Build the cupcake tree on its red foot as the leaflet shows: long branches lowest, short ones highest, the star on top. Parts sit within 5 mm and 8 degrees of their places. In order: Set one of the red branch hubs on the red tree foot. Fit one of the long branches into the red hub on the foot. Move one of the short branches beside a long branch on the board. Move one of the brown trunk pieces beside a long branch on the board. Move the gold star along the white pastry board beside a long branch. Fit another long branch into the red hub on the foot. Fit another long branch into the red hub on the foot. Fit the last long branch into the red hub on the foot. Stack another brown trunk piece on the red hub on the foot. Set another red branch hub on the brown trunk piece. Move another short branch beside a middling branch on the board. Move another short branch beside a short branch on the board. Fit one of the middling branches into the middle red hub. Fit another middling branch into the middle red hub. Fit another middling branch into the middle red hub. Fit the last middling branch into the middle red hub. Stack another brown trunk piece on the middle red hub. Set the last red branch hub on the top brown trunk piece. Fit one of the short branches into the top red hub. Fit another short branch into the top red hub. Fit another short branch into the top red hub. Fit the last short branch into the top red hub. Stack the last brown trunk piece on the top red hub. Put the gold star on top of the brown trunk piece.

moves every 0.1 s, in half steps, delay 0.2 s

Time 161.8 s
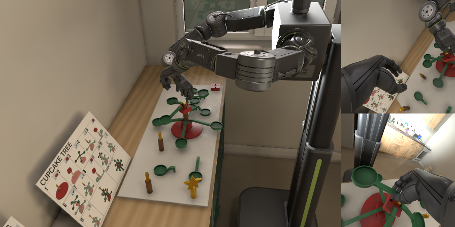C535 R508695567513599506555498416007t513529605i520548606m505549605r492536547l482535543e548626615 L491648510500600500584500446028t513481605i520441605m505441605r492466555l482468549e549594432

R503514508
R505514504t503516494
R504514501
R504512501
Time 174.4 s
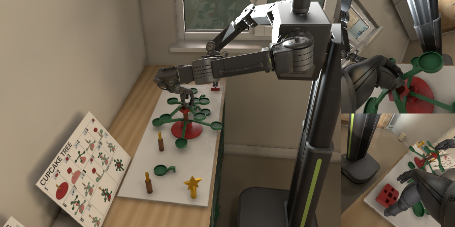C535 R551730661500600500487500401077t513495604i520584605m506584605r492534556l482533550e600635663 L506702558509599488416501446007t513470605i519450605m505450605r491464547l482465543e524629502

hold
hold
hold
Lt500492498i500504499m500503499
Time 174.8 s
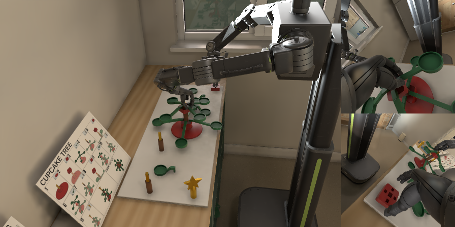C535 R551730661500600500487500401077t513495604i520584605m506584605r492534556l482533550e600635663 L506703558509599488416501446007t513470605i519450605m505450605r491464547l482465543e524629502

Lt501500500i500501500m500501500
L503496497t500501500i500499500m500499500
Lt500501500i500498500m500498500
Lt500501500i500497500m500497500
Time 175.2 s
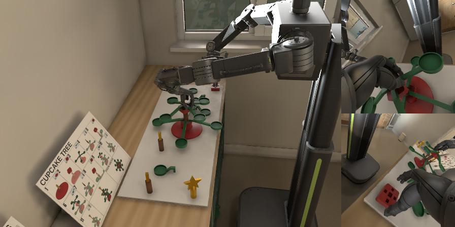C535 R551730661500600500487500401077t513495604i520584605m506584605r492534556l482533550e600635663 L506703558509599488416501446010t513472605i520449606m505450605r491464547l482465543e524629502

Lt500502500i500497500m500497500
Lt500509499i500492500m500492500r500500502l500501503
L501494496t500514499i500487500m500487500r500501503
L501478498t500518499i500483500m500483500r500501506l500502505
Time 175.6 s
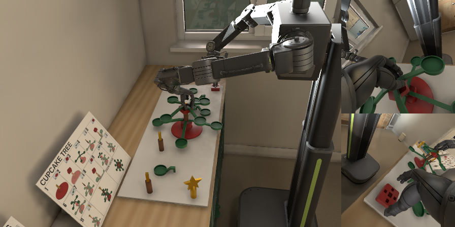C535 R551730661500600500487500401077t513495604i520584605m506584605r492534556l482533550e600635663 L506703558509599488416501446014t513473605i520446605m505446605r491464547l482465543e524629502

L496460499502496501500t499517500i500483500m500484500r500501505
L485448488502486501500i500490500l500500503e489466479
L468446471504474501500l501500501
L445456447503454503500r500500502l501500501
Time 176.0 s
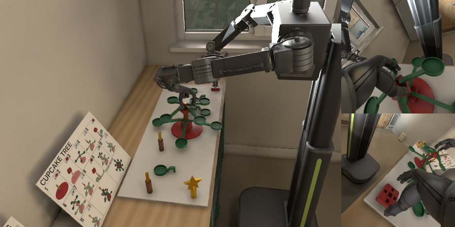C535 R551730661500600500487500401077t513495604i520584605m506584605r492534556l482533550e600635663 L506699559509599489416501445052t513492605i520427606m505428605r492466553l482467548e523627501

L427466428504438506500
L416480417506424507500l500500501
L411488413505416508500l500500501
L411500413505410510500
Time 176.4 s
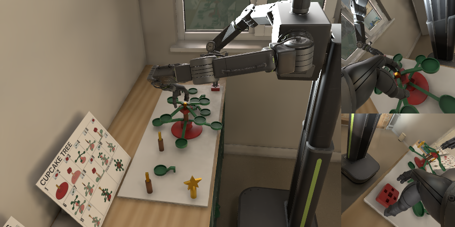C535 R551730661500600500487500401077t513495604i520584605m506584605r492534556l482533550e600635663 L496692551509599493434501425058t512496605i520425606m505425605r492466555l482467549e522622490

L412512416502410511500
L421534421502412511500
L430556431500418511500
L449572449501430509500
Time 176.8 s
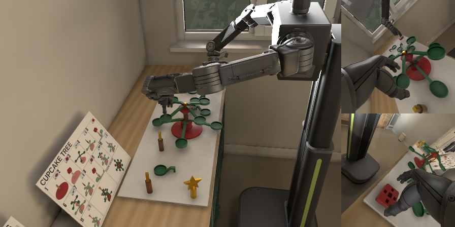C535 R551730660500600500487500401077t513495604i520584605m506584605r492534556l482533550e600635663 L481693537506600499479500402058t512496605i520425606m505425605r492466555l482467550e523621473

L468580466499444508500e507532492
L484572481500460506500e502528505
L493558489499474504500
L500536496499486504500
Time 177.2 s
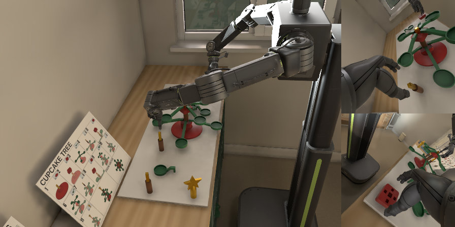C535 R551730660500600500487500401077t513495604i520584605m506584605r492534556l482533550e600635663 L472706529501600500520500402058t512496605i520425606m505425605r492466555l482467550e526626467

hold
hold
hold
hold
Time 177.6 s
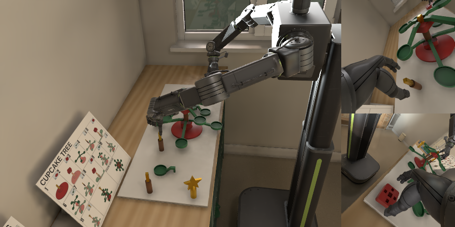C535 R551730661500600500487500401077t513495604i520584605m506584605r492534556l482533550e600635663 L471711528500600500526500404058t512496605i520425606m505425605r492466555l482467550e526627467

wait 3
L503498499
hold
hold
L503508499t500496500i500504500m500505500
L503520499
L503536499t500496500m500505500
L503550497t500496500i500504500m500505500
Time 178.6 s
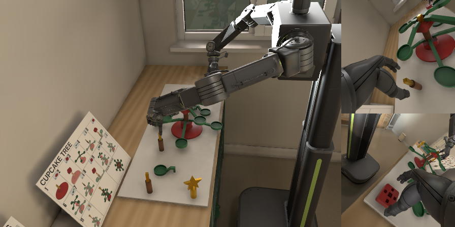C535 R551730660500600500487500401077t513495604i520584605m506584605r492534556l482533550e600635663 L471711528500600500526500404055t512494605i520427606m505427605r492466555l482467550e526628468

L503558497t500496500i500504500m500505500
L503562497t500496500i500504500m500505500
L503558499t500496500i500505500m500505500
L503550497t500496500i500505500m500505500
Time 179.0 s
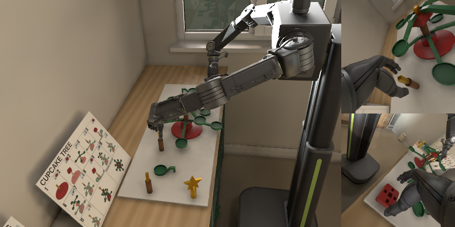C535 R551730661500600500487500401077t513495604i520584605m506584605r492534556l482533550e600635663 L471720528500600500526500404045t512490605i520432606m505433605r492466555l482467550e527636471

L503538497t500496500i500505500m500505500
L503526497t500496500i500506500m500505500
Lt500496500i500506500m500505500
Lt500496500i500506500m500505500
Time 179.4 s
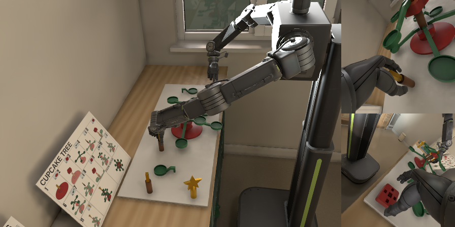C535 R551730661500600500487500401077t513495604i520584605m506584605r492534556l482533550e600635663 L471727528500600500526500404036t512486605i520437606m505439605r492466555l482467550e528642474

Lt500495500i500506500m500505500
Lt500495500i500506500m500505500
Lt500495500i500506500m500505500
Lt500495500i500507500m500506500
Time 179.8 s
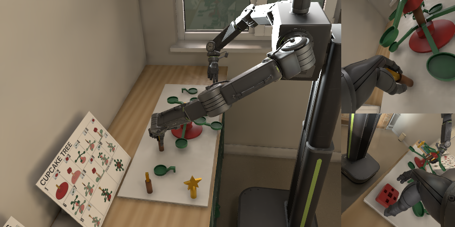C535 R551730661500600500487500401077t513495604i520584605m506584605r492534556l482533550e600635663 L472729528500600500526500404025t512481605i520444606m505444605r492466555l482467550e529643475

Lt500496499i500503499m500502499
Lt501490497i499504498m500503498r500500499l500500499
Lt502483495i499506497m500505497r500500498l501500498
Lt502483495i498507497m500506497
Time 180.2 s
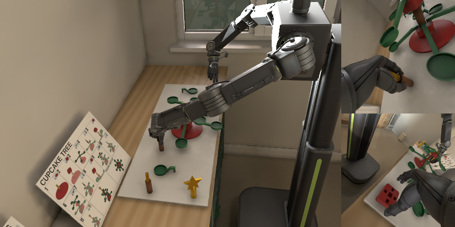C535 R551730661500600500487500401077t513495604i520584605m506584605r492534556l482533550e600635663 L472729529500600500526500404019t512480605i520448606m505448606r492466555l482467550e529643475

L503486499i498509497m500508497r500500498l501500498
L503464499r500500498l501500498
L501432498501502498500t501485496r500500498
L501398498503506499500r500500498l500500498
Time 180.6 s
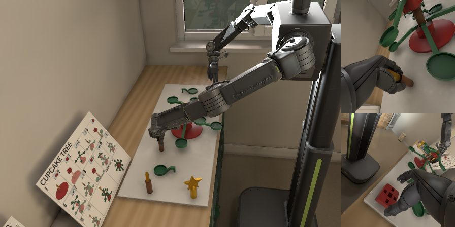C535 R551730660500600500487500401077t513495604i520584605m506584605r492534556l482533550e600635663 L472729528500600500526500404018t513477604i520447605m505448605r492466553l483467548e529643475

L503368499501510498500
L506346502501512498500r500500498l500500498e488400457
L518342515501514498500e492398465
L536350535501516496500e496402477
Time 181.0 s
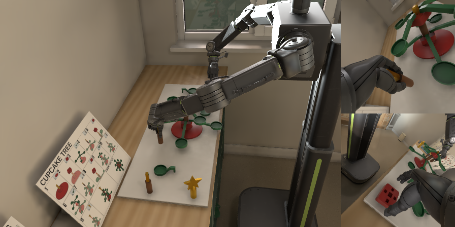C535 R551730660500600500487500401077t513495604i520584605m506584605r492534556l482533550e600635663 L471712529500600500523500403018t513478604i520448605m505448605r492466551l482467545e526628466

L560376561501518496500r500499498l500499499e493414495
L581410591501518496500
L596448607501516496500
L602476615501516496500
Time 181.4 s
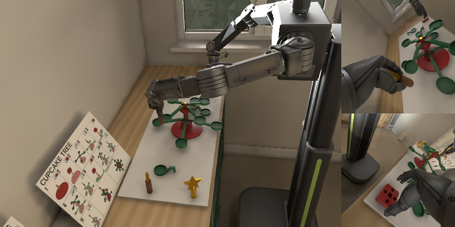C535 R551730660500600500487500401077t513495604i520584605m506584605r492534556l482533550e600635663 L476690534501600501516500401018t513478604i520448605m505448605r492466549l482467544e526616463

L598494608501514498500e484472565
L586500595501510498500r500499499l500499499e486476565
L571502574501508498500e489476562
L554500555e492488548
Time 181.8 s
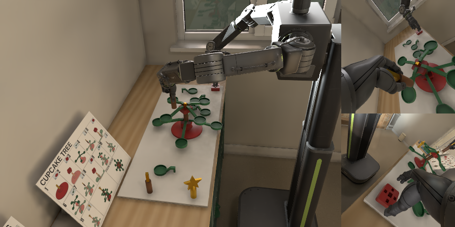C535 R551730661500600500487500401077t513495604i520584605m506584605r492534556l482533550e600635663 L493684554502600500506500400018t513478604i520448605m505448605r492465548l482466544e523607473

L536500535e496492533
hold
L509498505
L504498500
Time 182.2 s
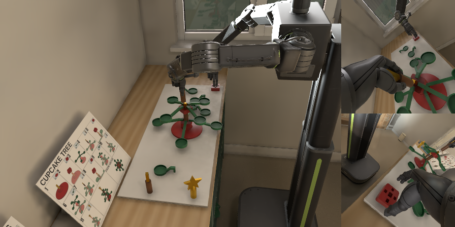C535 R551730661500600500487500401077t513495604i520584605m506584605r492534556l482533550e600635663 L501685563503600500503500400018t513478604i520448605m505448605r492464547l482465543e522605479

hold
hold
L506504500499504504500
L510508502495506507500
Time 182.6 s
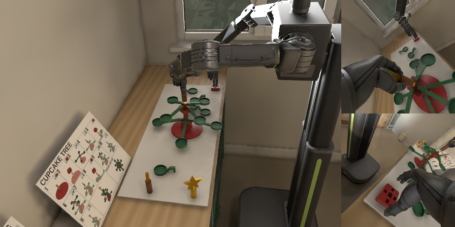C535 R551730661500600500487500401077t513495604i520584605m506584605r492534556l482533550e600635663 L502685564503600501503500400018t513478604i520448605m505448605r492464547l482465543e522604480

L511514500495506507500
L507516498
L503516497
L501516496
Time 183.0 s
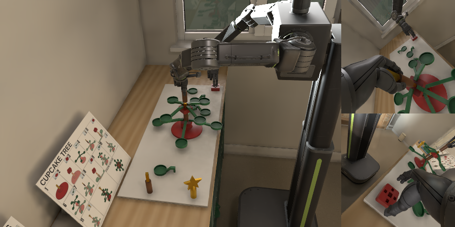C535 R551730661500600500487500401077t513495604i520584605m506584605r492534556l482533550e600635663 L503687564500600498500498400018t513478604i520448605m505448605r492464547l482465543e522604482

L501512496
L503508499
hold
hold
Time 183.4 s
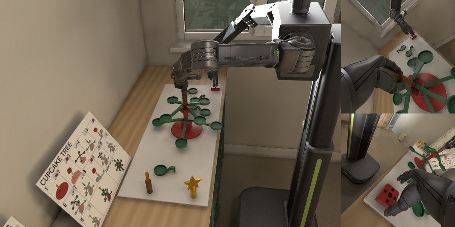C535 R551730660500600500487500401077t513495604i520584605m506584605r492534556l482533550e600635663 L503689564500600498500498400018t513478604i520448605m505448605r492464547l482465543e522606482

hold
hold
L501506496500502500500
L503514497
L503520499t500485496i499509498
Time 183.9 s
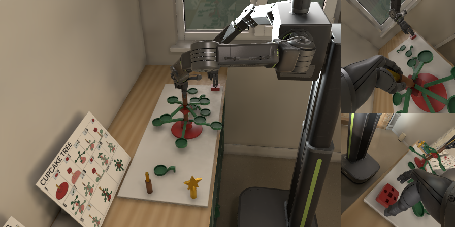C535 R551730661500600500487500401077t513495604i520584605m506584605r492534556l482533550e600635663 L503690565500600498500498400018t513478604i520448605m505448605r492464547l482465543e522606482

L503520499500502500500
L503514499
L503508497
hold
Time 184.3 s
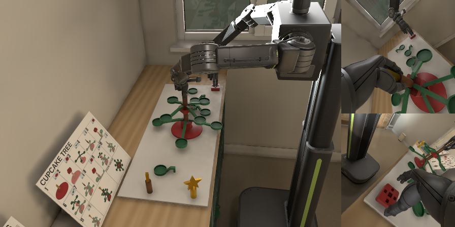C535 R551730661500600500487500401077t513495604i520584605m506584605r492534556l482533550e600635663 L503692565500600498499498400017t512478604i520448606m505448605r492464547l482465543e521608483

hold
hold
L501500498
hold
hold
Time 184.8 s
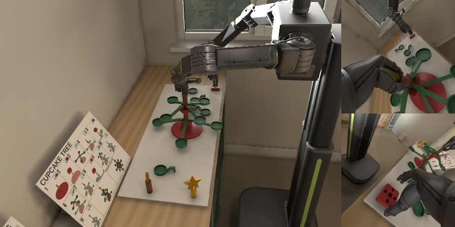C535 R551730661500600500487500401077t513495604i520584605m506584605r492534556l482533550e600635663 L503694565500600498499498400017t512478604i520448606m505448605r492464547l482465543e521609483

R501508498t500504500i500497500m500497500 Lt501487497i499507498m500506498
R503520497t500506500i500494500m500495500 L503498497t500495499i500502499m500502499
R503534497t500506500i500494500m500495500 Lt500501500i500499500m500499500
R503540497t500506500i500494500m500495500 Lt500501500
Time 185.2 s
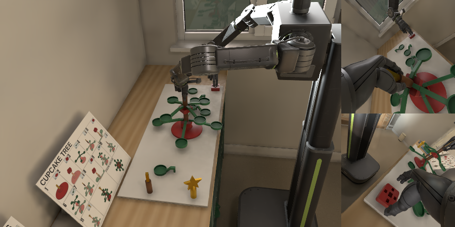C535 R551730661500600500487500401074t513496604i520582605m506583605r492534556l482533550e600636662 L503694565500600498499498400018t512478604i520448606m505448605r492464547l482465543e521609483

R501536498t500506500i500494500m500495500e486540480 Lt500502500i500498500m500498500
R501526498t500506500i500494500m500495500e494534483 Lt500502500i500497500m500498500
R503516497t500506500i500494500m500495500 Lt500505500i500494500m500494500r500500501l500500501
R503506497t500505500i500494500m500495500 L503494499t500509500i499488500m500489500l500501503
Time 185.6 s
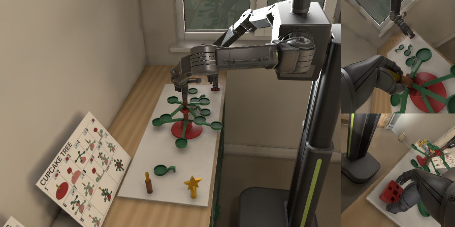C535 R551737661501600500487500401057t513505604i520573605m505576605r492534556l482533550e598642659 L503694565500600498499498400023t512481605i520446606m505446606r492464547l482465543e521609483

Rt500505500i500494500m500495500 L503480499t501507500m500490500r500502505
Rt500505500i500499500m500495500 L503460499t501503500i500493499r500501503l501502505e502472501
Rt500500501m500495500 L503436499l500500503
Rm500495500 L503422499r500500502
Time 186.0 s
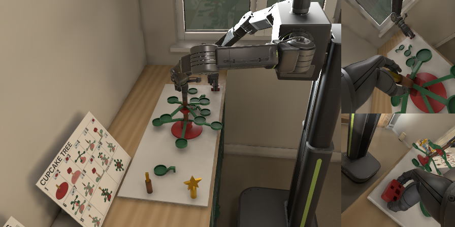C535 R551738661500600500487500401049t513508604i520569605m505570605r492534556l482533550e598643659 L503691565500600498499498400041t512488605i520435606m505435606r492466551l482466546e522607483

Rt500506500i499496500m500498500r500500499 L503426499l500500501
Rt501513499i499494500m500497499r500500498l500501498 L503442499l501501502
Rt501519498i499492500m500495499r500500497l501500498 L503464499r500500502
Rt501517498m500494499 Ll500500501
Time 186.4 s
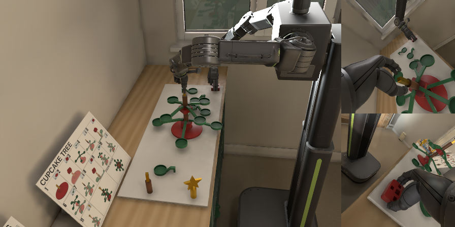C535 R551738661500600500487500401048t513509605i520569605m505569605r492534555l482533550e598643659 L503679565500600498499498400041t513487605i520434605m505435606r492466553l482467549e523600481

Ri499491499m500493498r500500498l501500498 Ll500500501
Rr500500498 Lr500500502
Rr500500498l500500498
hold
Rm499493499r500500498l500500498
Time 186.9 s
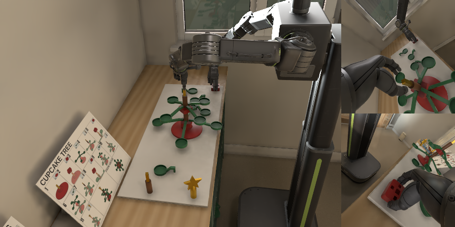C535 R551738661500600500487500401046t513510605i520568605m506569605r492534551l483533546e598643659 L503677565500600498499498400041t513487605i520434605m505435606r492466556l482467550e523599480

hold
L501498496
Ri500492499m500493499r499500498l500501498
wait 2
R499480491 L501480492t500498499i500501500m500502499
R494460481500504500500r500501499l500501500 L498464482500502500500t500493499i499503500m500504499r500500499l500500499
R482442457500512500500 L493460457t500498500i500501500m500501500r499500500l500500499e509486459
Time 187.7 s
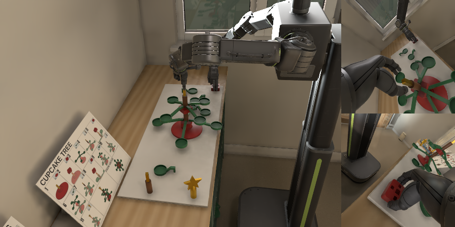C535 R551738661500600500487500401047t513510605i520568605m505569605r491534548l482534543e598643659 L503677565500600498499498400041t513487605i520434605m505435606r492466556l482467550e523599480

R470432433500522500500 L486474429500504500500t500494500i500503500m500503500r500500499e512496440
R458422407500532500500 L479506396t500502500i500501500m500499500r500501500l500500501
R449414391500540500500 L473538374500506500500t500502500l500500501
R445410385499548502500 L469562362500506500500
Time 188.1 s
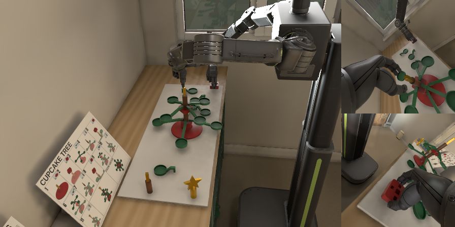C535 R548731655501600501481501402047t513510605i520568605m505569605r491534548l482535543e602637662 L502672560500600498498498400035t513483604i520436605m505437605r492466555l482467549e524597474

R445410385499554502500e508450514 L468574358500508500500e525568411
R447412386499558502500e495450509 L468578358500508500500e530566420
R448412388497562501500e481450504 L470580358500508500500e531564428
R452414390497562501500 L469580360500508500500e533562442
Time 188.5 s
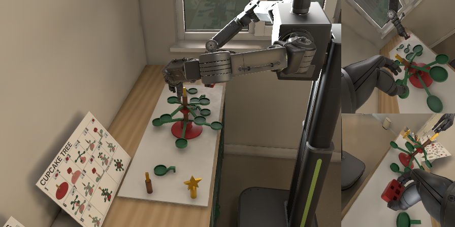C535 R539717638501600502457502410046t513510605i520568605m505569605r491535548l482535543e605629666 L496680538500600498494498400036t513485604i520437605m505437605r492467555l482467550e528606458

R452414390496562500500e465468495 L469580362500508500500e530560454
R452416390497562501500 L470584365500508500500e525560469
R449416391497564501500r500501499 L471594372500506500500e522564481
R447414392499566504500 L476604388501506503500e511572500
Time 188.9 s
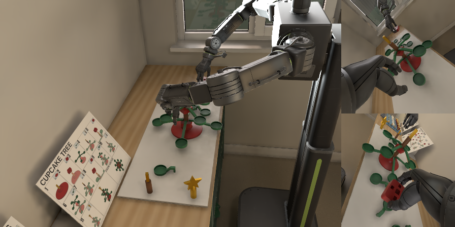C535 R530702618502600501426502433046t513510605i520568605m505569605r491535548l482535543e600620666 L490695513500600499489499401036t513485604i520437605m505436605r492467555l482467550e535619446

R444414393498568506500 L481614407499506502500e504576519
R444412393498568506500 L488612436e495574535
R445414392499566504500 L491602460499504502500e495574543
R447412390499562502500e375486423 L496582481e498566540
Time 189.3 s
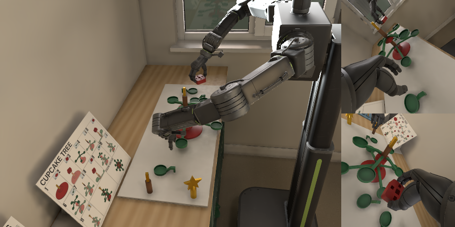C535 R522690602502600501409502460046t513510605i520568605m505569605r492535547l482535543e592621663 L486710496500600500486500401036t513485604i520437605m505436605r492467555l482467550e536628446

R448414388499558502500e371466404 L501560492e498554533
R450420389499550502500e374438393 L503536497
R453434392500544500500e388418383
R460464408500534500500e411416385 L504506501
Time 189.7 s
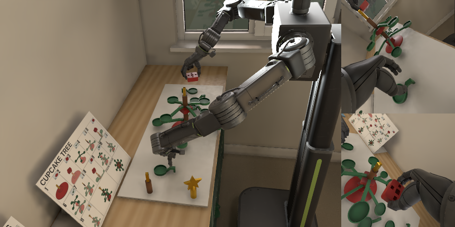C535 R512676584501600500400501495046t513510605i520568605m505569605r492535547l482535543e572619651 L485726491500600500484500401036t513485604i520437605m505436605r492467555l482467550e536639451

R467492423500528500500e433432395
R478518451501520503500e455458421
R488528474501514503500e472474444
R497526492e486484469
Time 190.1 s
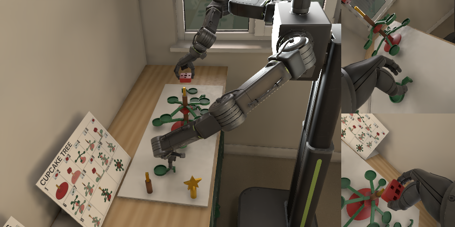C535 R504669566501600499402501519046t513510605i520568605m505569605r492535547l482535543e554605629 L485728490499600500484500401036t513485604i520437605m505436605r492467555l482467550e536640452

hold
hold
hold
hold
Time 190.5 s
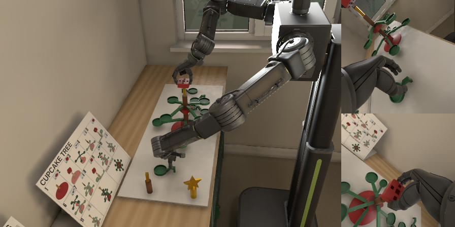C535 R503673564500600500403500523046t513510605i520568605m505569605r492535547l482535543e552603625 L485728490499600500484500401036t513485604i520437605m505436605r492467555l482467550e536640452

hold
hold
R505498504 L502496505
R504498506 L504496506
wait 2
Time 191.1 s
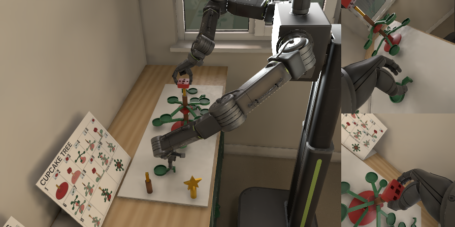C535 R503673564500600500403500523046t513510605i520568605m505569605r492535547l482535543e552603626 L485728490499600500484500401036t513485604i520437605m505436605r492467555l482467550e536640452

hold
R503506503498502499500
R502512505496502499500e499498497
R502518505496502499500e498496495
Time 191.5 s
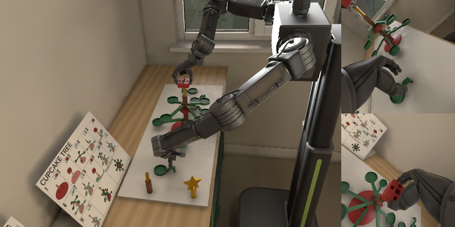C535 R503673564500600500403500523046t513510605i520568605m505569605r492535547l482535543e552603626 L485728491499600500484500401036t513485604i520437605m505436605r492467555l482467550e536640452

R500518504e497494492
R501516503e497498492
R504514501e496506494
R504512501e498506499
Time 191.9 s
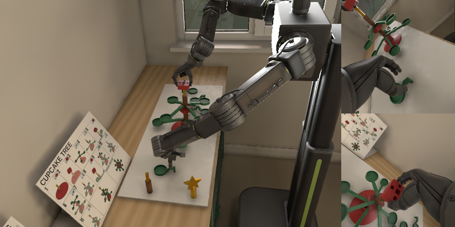C535 R502676565501600498403501524046t512510605i520568605m505569605r492535547l482535543e552602625 L485728491499600500484500401036t513485604i520437605m505436605r492467555l482467550e536640452

R504508501e498508499
Re499504497
hold
hold
